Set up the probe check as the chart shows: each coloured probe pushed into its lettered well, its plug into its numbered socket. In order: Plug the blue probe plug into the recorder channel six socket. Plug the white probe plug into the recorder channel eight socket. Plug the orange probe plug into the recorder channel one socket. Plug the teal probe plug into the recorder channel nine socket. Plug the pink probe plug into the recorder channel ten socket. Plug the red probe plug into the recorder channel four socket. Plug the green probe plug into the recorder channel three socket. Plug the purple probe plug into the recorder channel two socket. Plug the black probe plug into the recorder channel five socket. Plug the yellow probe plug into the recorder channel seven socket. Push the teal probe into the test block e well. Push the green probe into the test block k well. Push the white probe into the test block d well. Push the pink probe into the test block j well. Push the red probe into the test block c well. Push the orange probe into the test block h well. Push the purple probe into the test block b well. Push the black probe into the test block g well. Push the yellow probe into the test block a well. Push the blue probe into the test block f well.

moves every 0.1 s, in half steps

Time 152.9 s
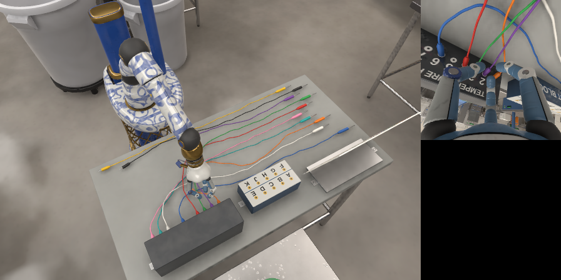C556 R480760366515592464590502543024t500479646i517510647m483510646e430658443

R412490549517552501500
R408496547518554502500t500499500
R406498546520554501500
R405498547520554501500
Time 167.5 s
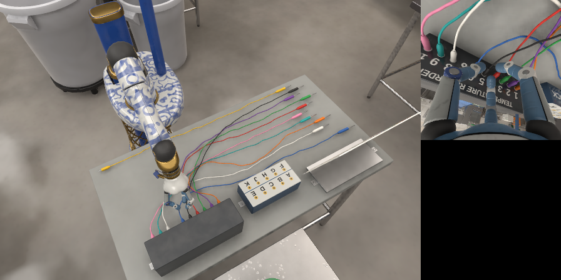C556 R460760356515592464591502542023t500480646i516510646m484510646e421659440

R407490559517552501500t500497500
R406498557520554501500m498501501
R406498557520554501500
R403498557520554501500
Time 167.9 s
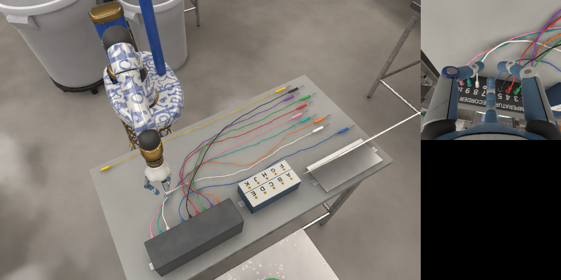C556 R441759368504596472600498506029t500477646i519511646m481511647e418652449

R403498557520554501500i501500500
R400498557520554501500
R399498558518552502500
R394498563517550501500
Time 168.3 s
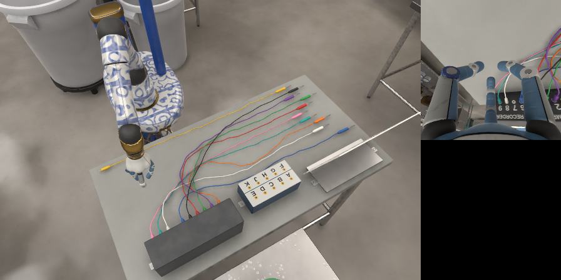C556 R423758379497599483596498472030t500477646i520511646m480512647e413648455

R387498567517548501500
R384498569517546501500
R384498569517546501500
R386498568517546501500
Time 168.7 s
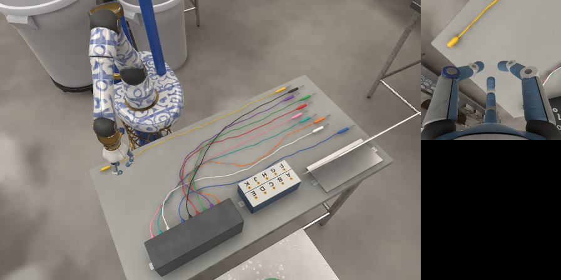C556 R397758396494600497579503438030t500477646i520511646m480512647e407645461

R390500564517544501500
R406506549514536501500
R428516531510528502500
R456528511506516503500
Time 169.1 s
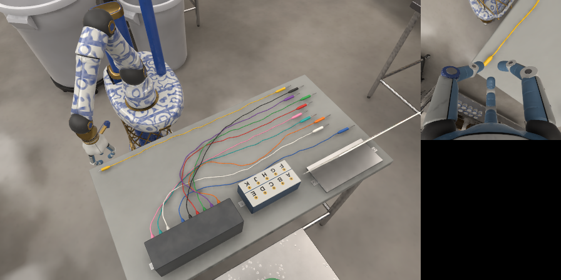C556 R377760407496600508560509420030t500477646i520511646m480512647e403646460

R477534496e500514462
R490522493e502510473
R496508496500500500500e502504490
hold
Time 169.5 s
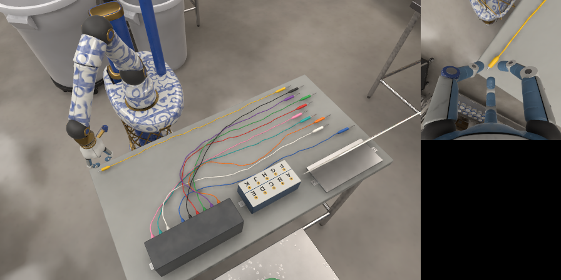C556 R374764406495599509558510419030t500477646i520511646m480512647e402648455

hold
R504520496
R509540492
R509548492
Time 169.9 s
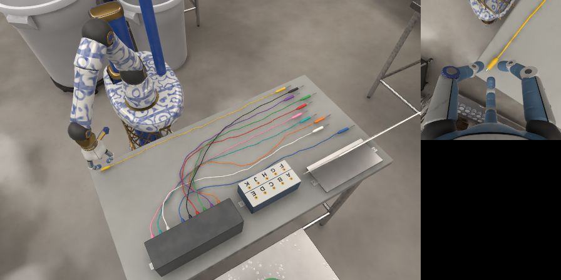C556 R375767405495599509558510419030t500477646i520511646m480512647e402649452

R507546493
R504540496
R501530499t500502500i498499500m501499499
R500520500t500504498i495497498m506496497
